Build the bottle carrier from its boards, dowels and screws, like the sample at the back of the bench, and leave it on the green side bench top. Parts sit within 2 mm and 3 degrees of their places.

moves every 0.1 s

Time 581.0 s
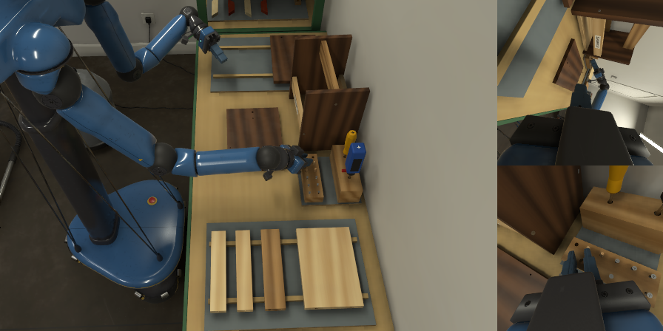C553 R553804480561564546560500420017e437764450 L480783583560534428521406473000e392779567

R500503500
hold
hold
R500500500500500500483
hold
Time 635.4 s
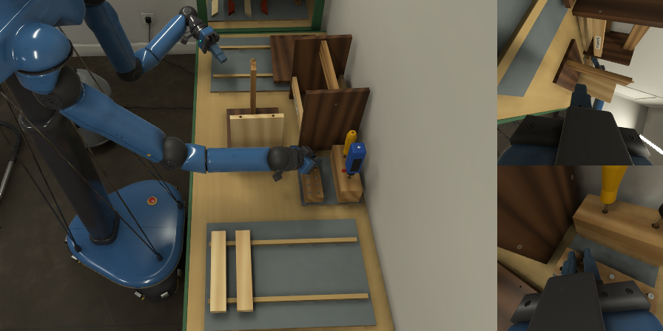C553 R561805480561564546561499421017e446757451 L480783583560535428522406474000e392779566

hold
R500500500500500500483
hold
hold
R500499500
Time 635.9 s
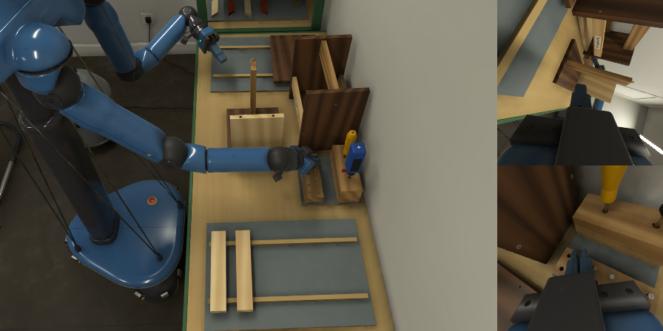C553 R561805480561564546561500421007e446757451 L480783583560535428522406474000e392779566

hold
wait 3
R500498500
R500495500
R499490500
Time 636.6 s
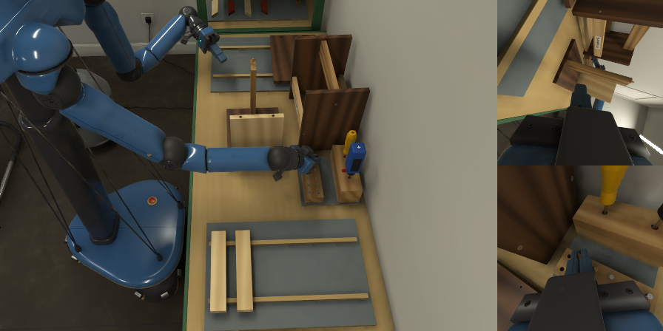C553 R561804480561564546561499421006e446757451 L480783583560535428522406474000e392779566

R499486500
R500480499501501501500
R501475497501502502500
R501468493502503502500
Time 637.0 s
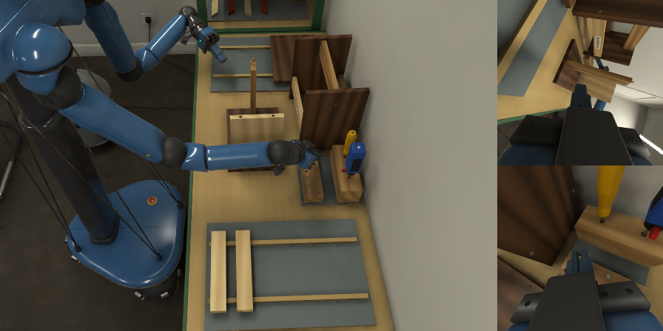C553 R561797480561565546560501420006e445758451 L480783583560535428522406474000e392779566

R500461491504503503500
R499453490505504503500
R498447490505504502500
R494446492505503500500
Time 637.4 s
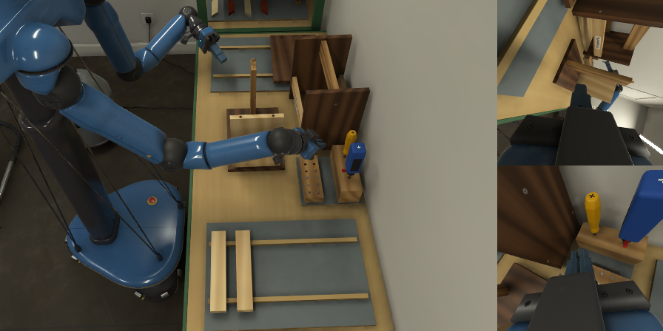C553 R561779476561564546555508417006e447756449 L480783583560535428522406474000e392779566

R490445495505502498500
R484446500504500496500
R480448504502498495500
R474453508501497494500
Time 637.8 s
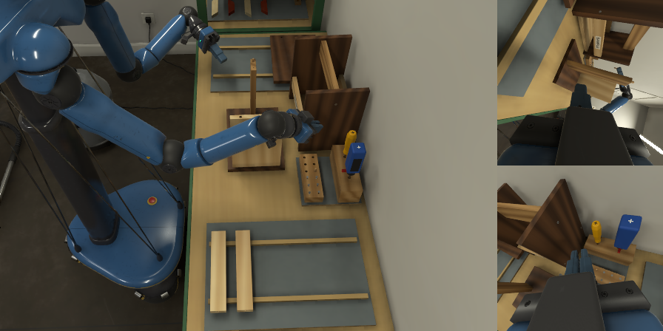C553 R554752474565558549554510417006e446757447 L480783583560535428522406474000e392779566

R468458512500496494500
R461467515497495495500
R457477517495495497500
R457490516494496501500
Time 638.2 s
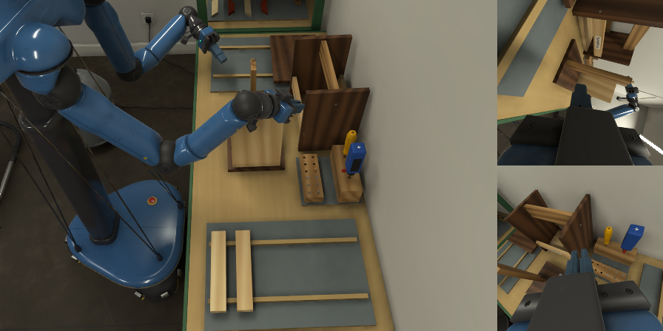C553 R538737480566555551560503420006e442760450 L480783583560535428522406474000e392779566

R461502512493498504500
R471510508494499505500
R480514505495500505500
R490512502
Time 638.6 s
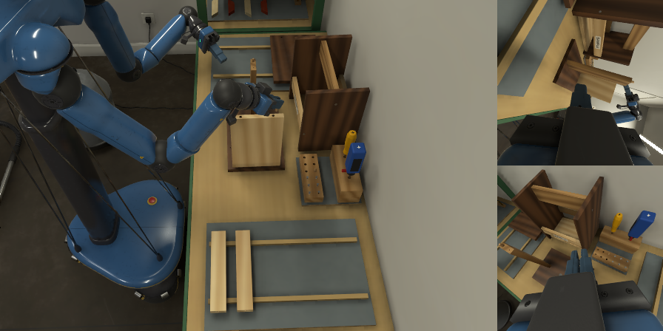C553 R524740484562563547561499420006e437764453 L480783583560535428522406474000e392779566

R497508501
hold
R500501500
hold
hold
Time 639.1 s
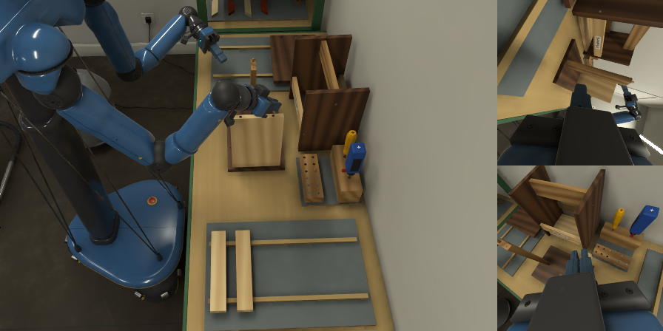C553 R524742484561564546561499421006e436765453 L480783583560535428522406474000e392779566

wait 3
R499501500
R499502501
R499504501
R499506500
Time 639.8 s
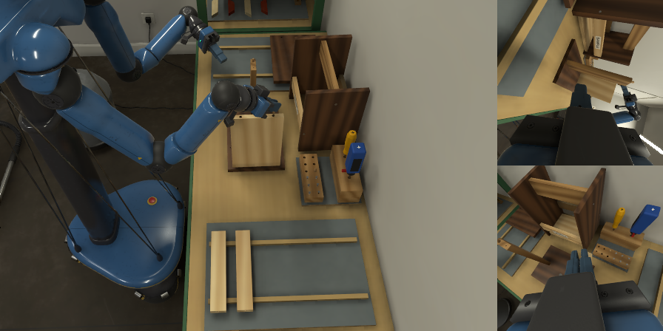C553 R523743484561564546561499421006e435765453 L480783583560535428522406474000e392779566

R499507500
R499508500
R499509500
R500510500
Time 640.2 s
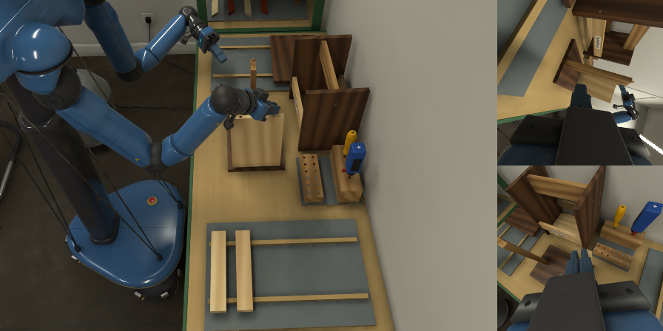C553 R523746484562563546561499420006e432767453 L479783583560535428522406474000e392779566

R500510500
R500510501500500502510
R500509501500500502508
hold
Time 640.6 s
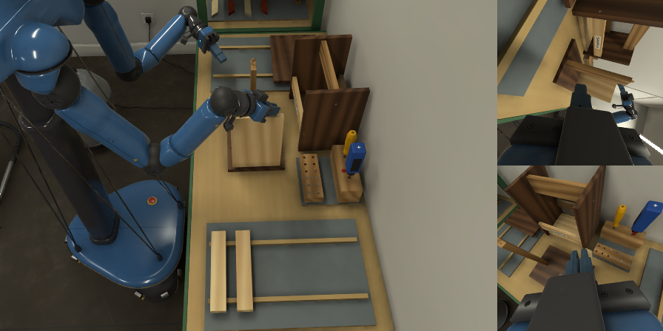C553 R523747484563563547560499420006e431767453 L479783583561534428522406474000e392779566

hold
hold
hold
hold
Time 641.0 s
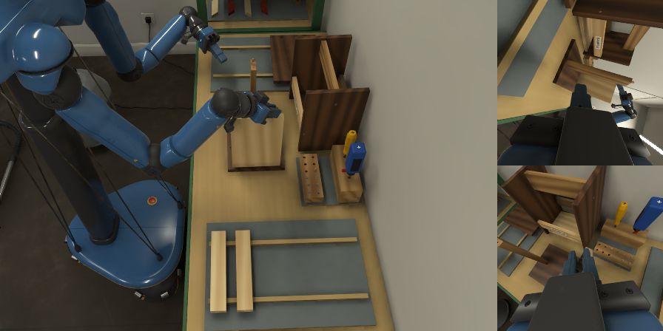C553 R523749485561564547561500420014e431768453 L480783583560535428522406474000e392779566

R499495499
R500490499
R501486498
R502485496
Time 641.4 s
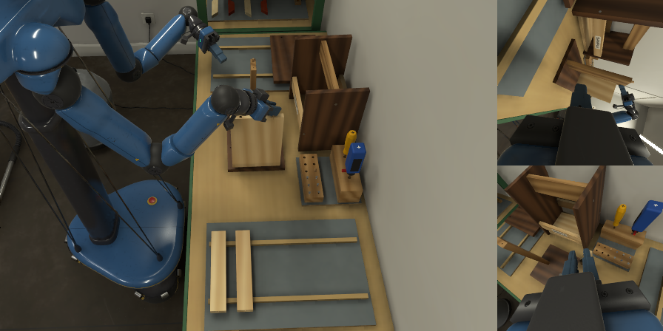C553 R523745484561564546561500420014e433766453 L480783583560535428522406474000e392779566

R503489495
R503495494
R502500496
R500504498
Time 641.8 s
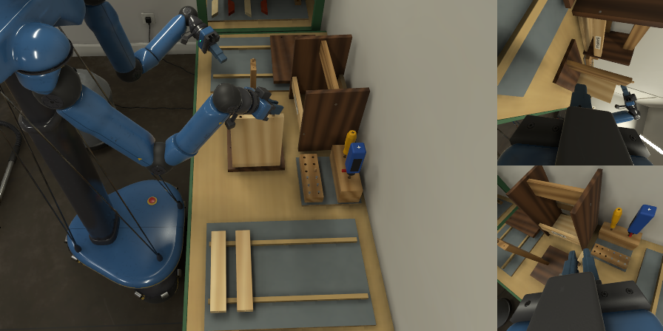C553 R524742482561564547561500420014e436765452 L480783583560535428522406474000e392779566

R499508500
R500511500
R500514500
R500520500
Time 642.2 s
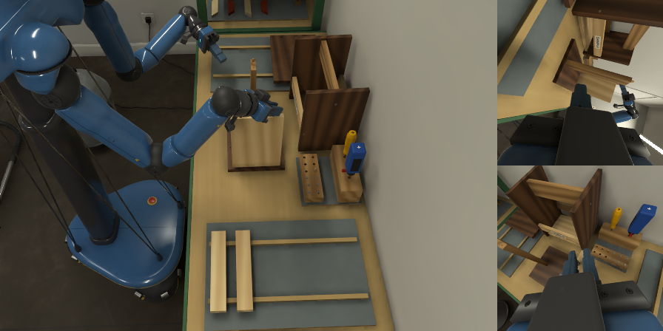C553 R524744482562562547560499420014e433766452 L479783583561534428522406474000e392779566

R500524500
R501527500
R501527500
R501526500
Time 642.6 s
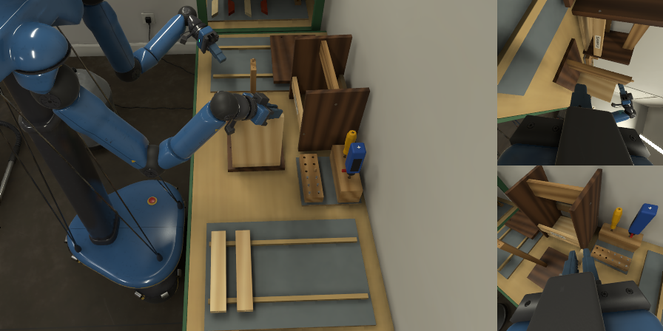C553 R524746482564560548560499420014e431768451 L479783583561534428522406474000e392779566

hold
R501525501
hold
hold
R501521500
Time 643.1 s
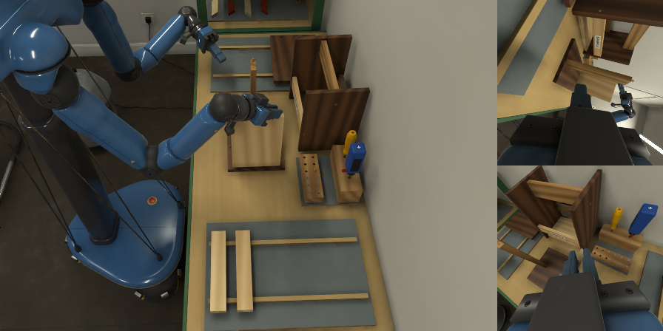C553 R524746482565559548560499420014e430768451 L479783583561534428522406474000e392779566

R501516500
R501508500
R504499500497500503503
R511491496496501498500
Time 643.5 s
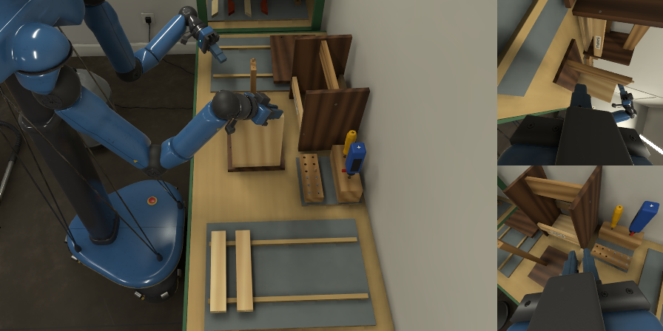C553 R525746482563562547560500420014e432767451 L479783583560535428522406474000e392779566

R520487492496501494500
R528498488495501493500
R535513485494500493500
R535530485495499497500
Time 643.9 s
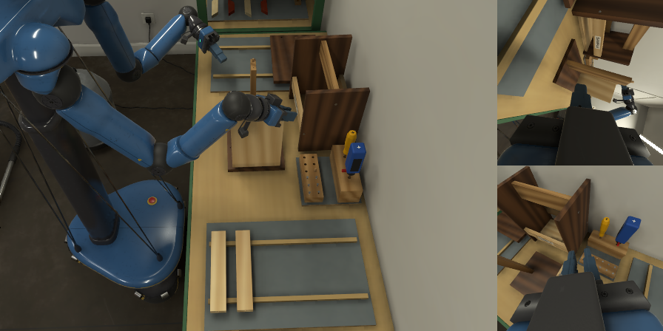C553 R535745478568560542559490420017e437764451 L479783583560535428522406474000e392779566

R531543487496498502500
R524552491498497507500
R518556495500496509500
R514557498503497510500
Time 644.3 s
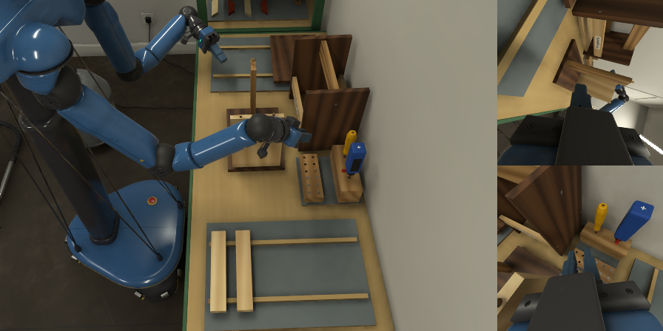C553 R548767473561566543564491424017e439762449 L480783583560535428522406474000e392779566

R514557499504498509500
R517553500504501505500 L500500500
R520547500504503501500
R519537500504505498500
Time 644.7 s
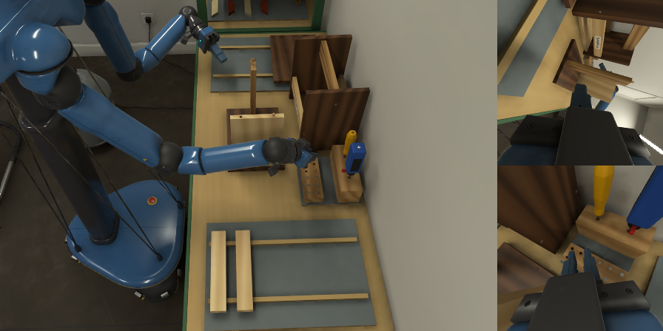C553 R555788473556568547564500424017e443759447 L480783583560535428522406474000e392779566

R517526499502505497500
R511515499501503497500
R505508499500502498500
hold
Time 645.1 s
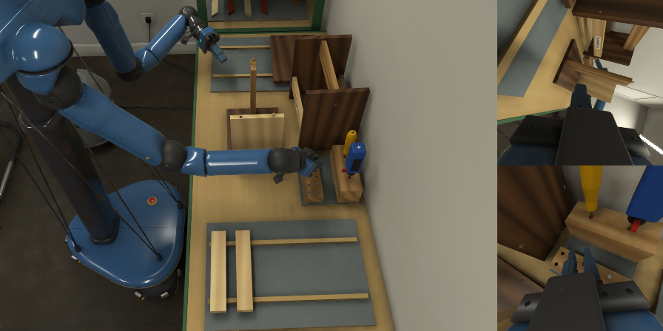C553 R561798473561565546560500420017e445758448 L480783583560535428522406474000e392779566

hold
hold
hold
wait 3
R500502500
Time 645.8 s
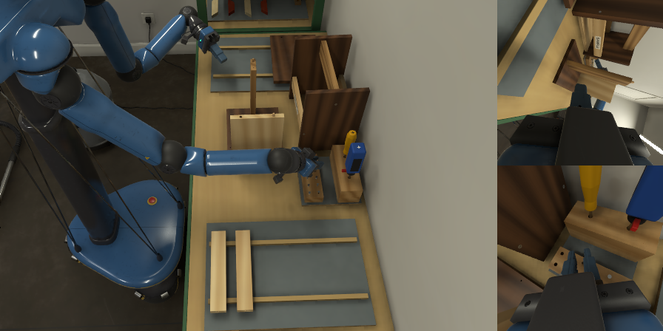C553 R561798473561565546560500420017e445758448 L480783583560535428522406474000e392779566

R500505500
R500508500501500499500
R500510500
R500511499
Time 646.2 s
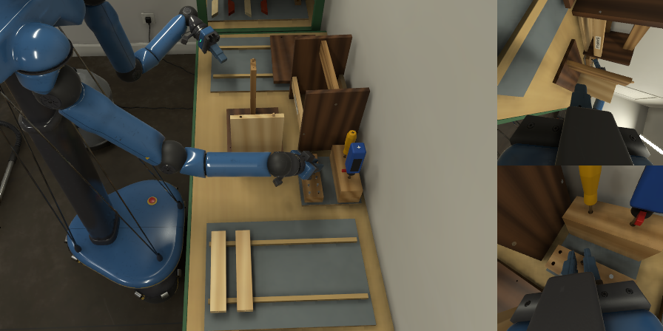C553 R561802473561564546560500420017e445758448 L480783583560535428522406474000e392779566

R500509499
R500506500
R500504500
hold
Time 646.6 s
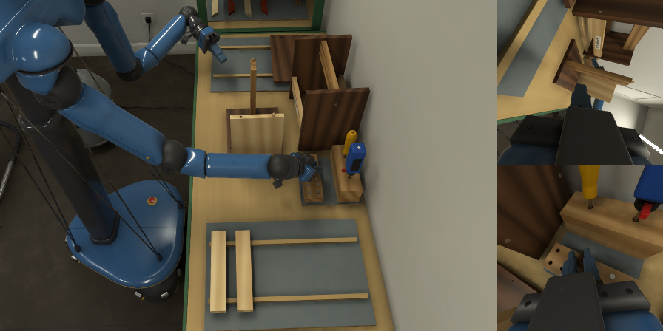C553 R561805473561564546560500420017e446757448 L480783583560535428522406474000e392779566

hold
R500499500500500500483
hold
hold
hold
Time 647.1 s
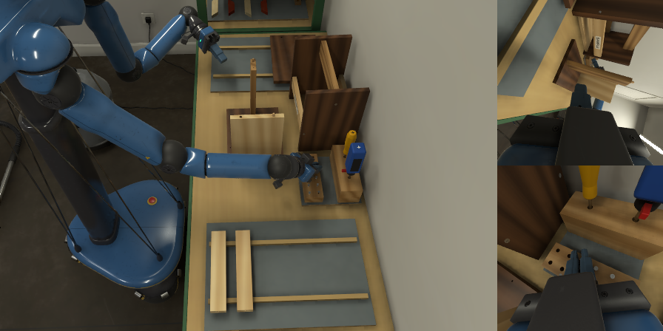C553 R561805473561564546560500420007e446757448 L480783583560535428522406474000e392779566

hold
hold
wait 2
R499498500
R499495500
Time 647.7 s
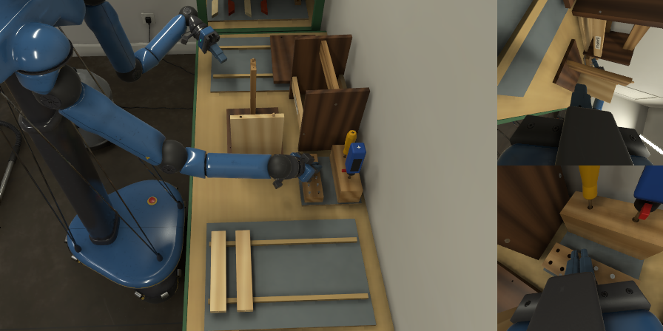C553 R561805473562564546560500420006e445757448 L480783583560535428522406474000e392779566

R500490500
R499486500
R497481501501499500500
R494476502502499501500
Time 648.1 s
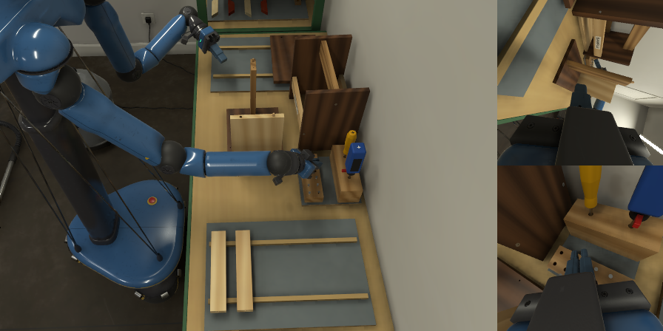C553 R560799473561564547560501420006e445758448 L480783583560535428522406474000e392779566

R489469502504498502500
R483463503506497502500
R478457503506496502500
R475453502506495501500
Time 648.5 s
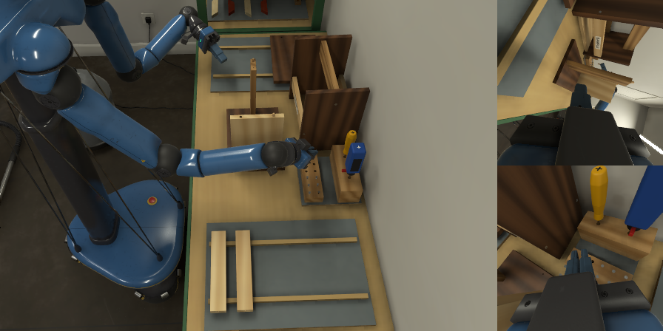C553 R554783474558562553563508423006e441761446 L480783583560535428522406474000e392779566

R473450499505496500500
R472449497
R472451495501500499500
R471452494499501498500
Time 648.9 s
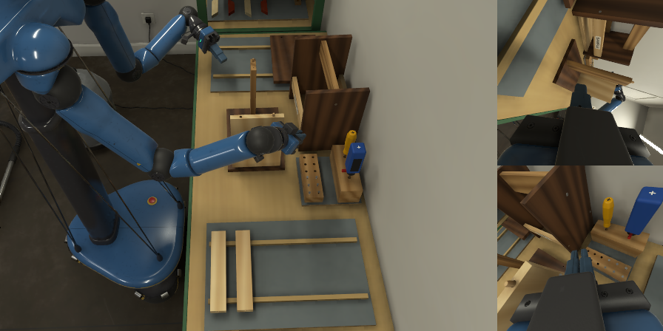C553 R543764473556559557565511425006e438763445 L480783583560535428522406474000e392779566

R469454495498503498500
R466457497497505497500
R463462502496507497500
R459469507496508498500
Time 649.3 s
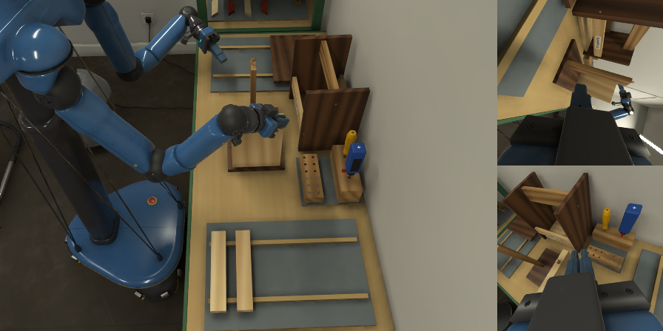C553 R527743471564559550559504420006e434766446 L480783583560535428522406474000e392779566

R455479513496509499500
R453488518497509501500
R457498520498507502500
R462506519498505503500
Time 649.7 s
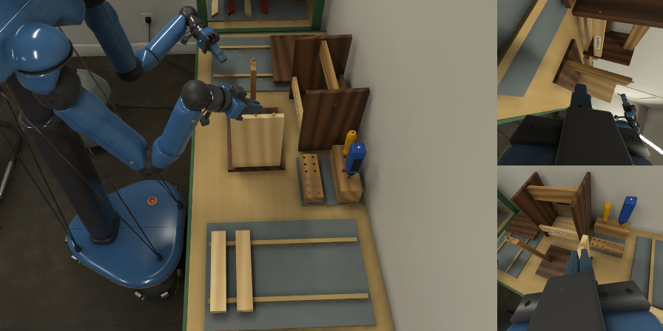C553 R507737478569561538548500413006e427770452 L480783583560535428522406474000e392779566

R472511515498503503500
R481512510499502502500
R491509505
R497506502
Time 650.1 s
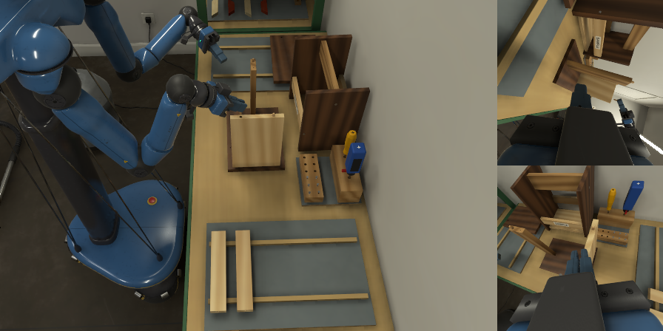C553 R498741483569564535545500411006e419773455 L480783583560535428522406474000e392779566

hold
hold
hold
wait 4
R500501500
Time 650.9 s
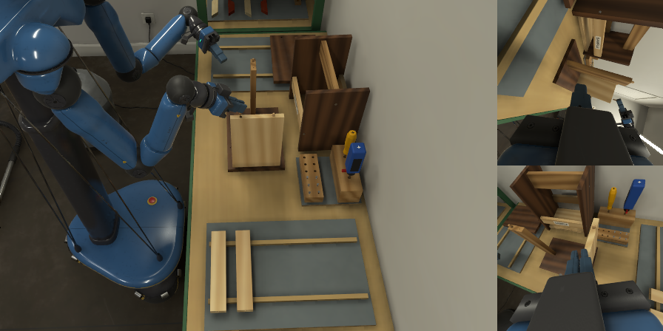C553 R498742483569564535545500411006e418774455 L480783583560535428522406474000e392779566

R500502500
R501504501500500501500
R501505501
R500507500
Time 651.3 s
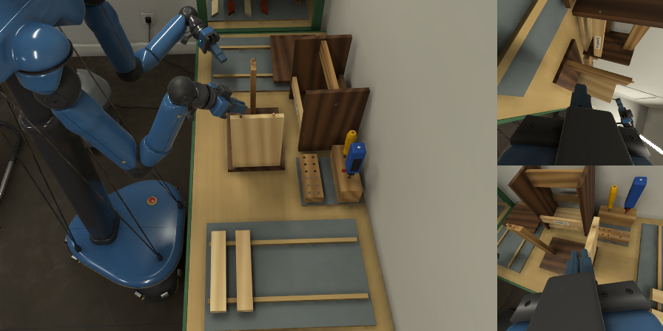C553 R499744483568564535545501411006e417774455 L480783583560535428522406474000e392779566

R499509499
R500509499
R500509500
R500509500
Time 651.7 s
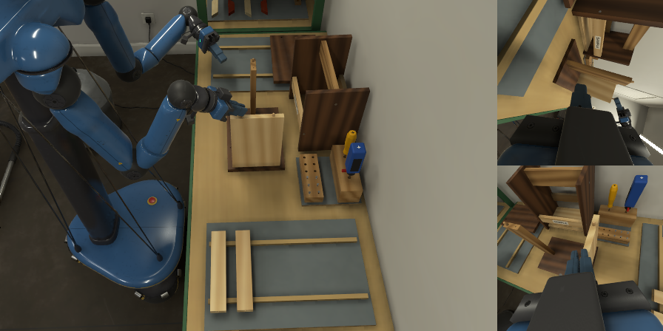C553 R499746483569564535545500411006e414775454 L480783583560535428522406474000e392779566

R500509500499500502510
R500509500499500502508
hold
hold
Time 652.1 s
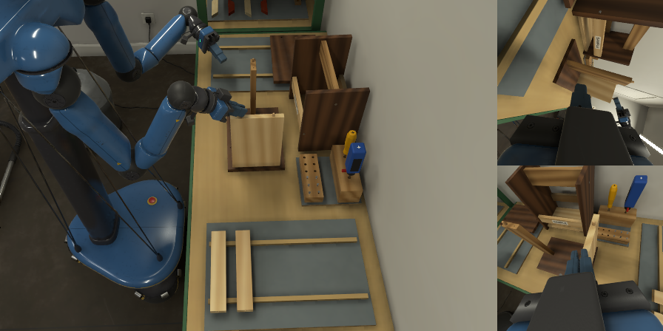C553 R499747483570563535545500411006e413775454 L479783583561534428522406474000e392779566

hold
hold
R499498500
R499494500
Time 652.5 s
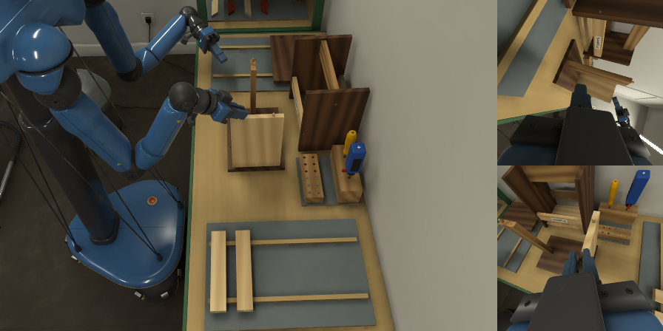C553 R499749483568565534545500411014e413776454 L480783583560535428522406474000e392779566

R499490500
R501487498
R502486495
R503489494
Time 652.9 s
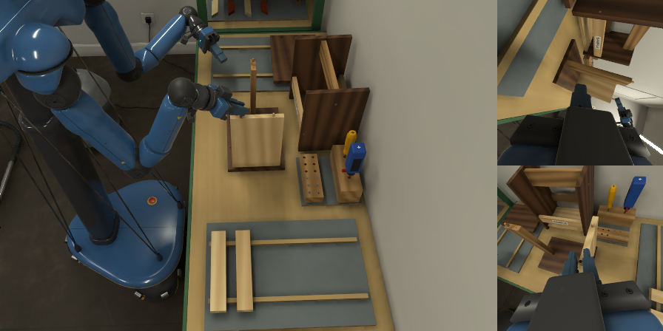C553 R499743482568565534545500411014e418774455 L480783583560535428522406474000e392779566

R502496494
R501502496
R500506499
R500510500
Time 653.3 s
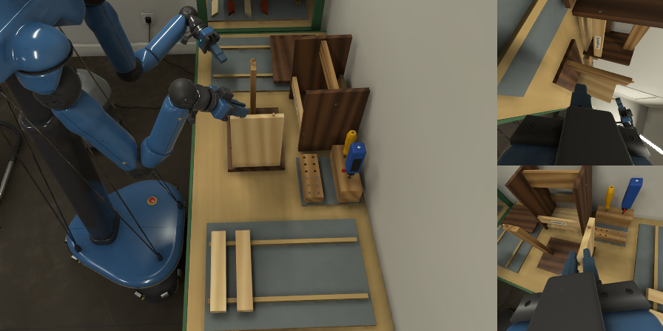C553 R500743480568565534545500411014e418774454 L480783583560535428522406474000e392779566

R500513500
R500519500
R500523500
R500524500
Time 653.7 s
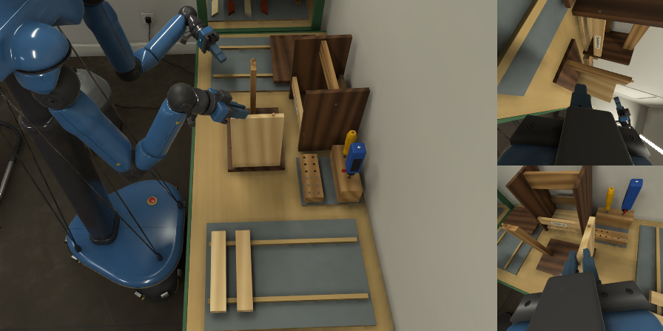C553 R499746480570562535545500411014e413775453 L479783583561534428522406474000e392779566

R500523500
R501522500
hold
R501521500
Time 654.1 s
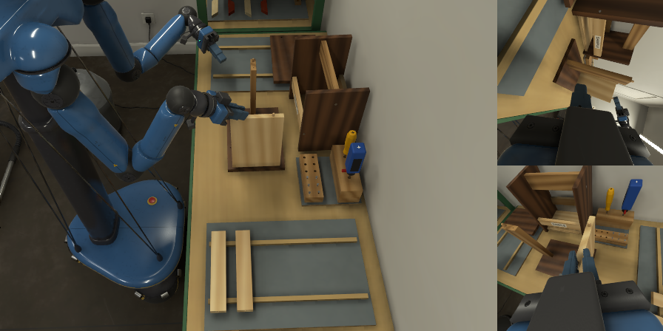C553 R499746480572560536545500411014e411776453 L479783583561534428522406474000e392779566

hold
hold
R501517500
R502512499
R503503499497499505500
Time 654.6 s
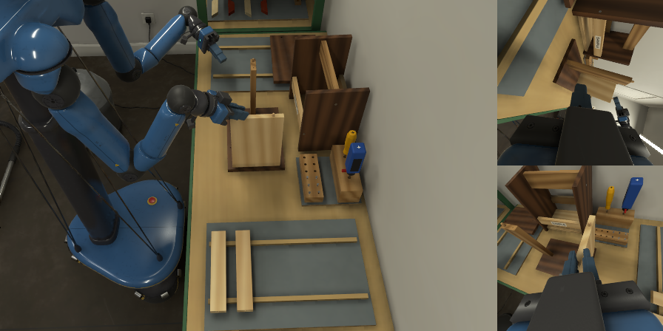C553 R499746480570562535545500411014e412776453 L479783583561534428522406474000e392779566

R505492498497500502540
R513479493495501495540
R520471486492501490540
R525476474487502487540
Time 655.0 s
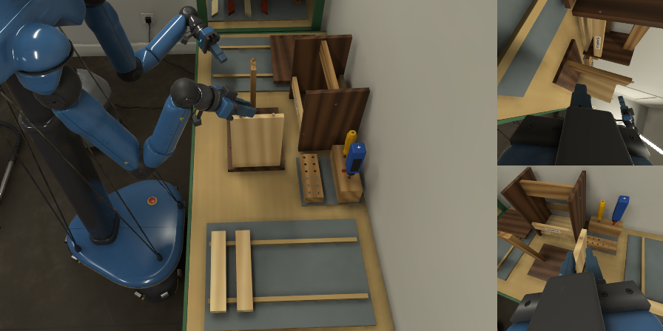C553 R506738476576558529543488411030e421773454 L480783583560535428522406474000e392779566

R528486463481502487540
R524501455476501493500
R517515449473500500500
R509526447472499506500
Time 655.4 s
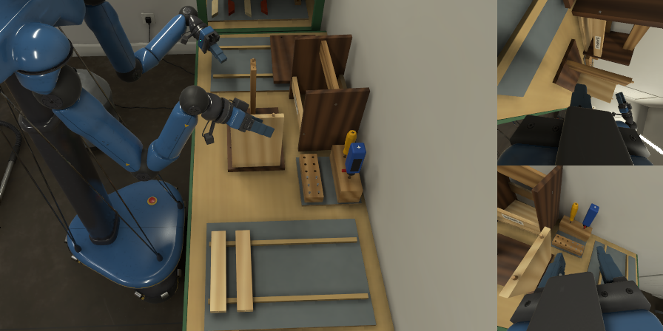C553 R515740455580560507542454422063e424771451 L480783583560535428522406474000e392779566

R503534447472499512500
R497539448473499517500
R493541449475498519500
R490542449477497521500
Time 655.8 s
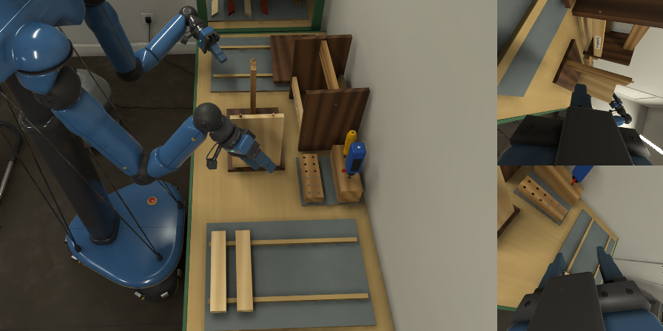C553 R514757433562576483558440445063e424771447 L480783583560535428522406474000e392779566

R488542449478496522500
R486540450480496523500
R485540450481496523500
R485539450481494524500
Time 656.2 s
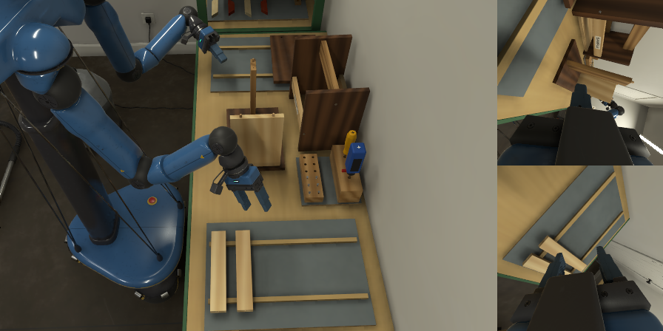C553 R509773413539585464578449464063e423772444 L480783583560535428522406474000e392779566

R485537450481493524500
R485535449481492524500
R486534450482491524500
R488532454483490523500
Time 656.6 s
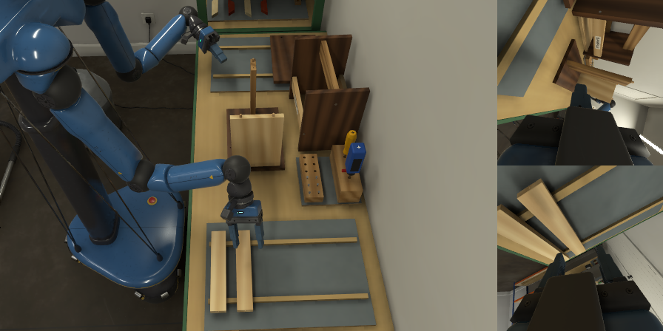C553 R503788391514582444596474486063e423771441 L480783583560535428522406474000e392779566

R490530458484490520500
R493526468487491516500
R495521478491493511500
R498514489495496506500
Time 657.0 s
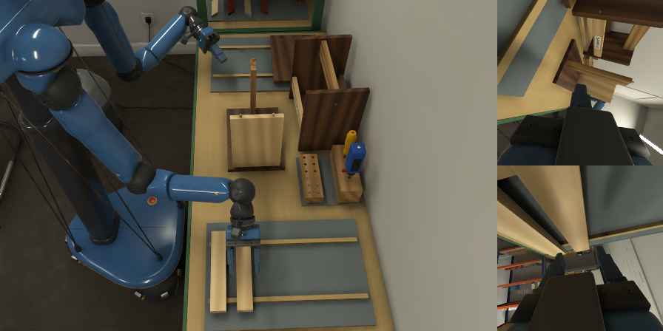C553 R499800376503572431600498502063e422772439 L480783583560535428522406474000e392779566

R499509495
R500504499499499500500
hold
R500500500500500500500
hold
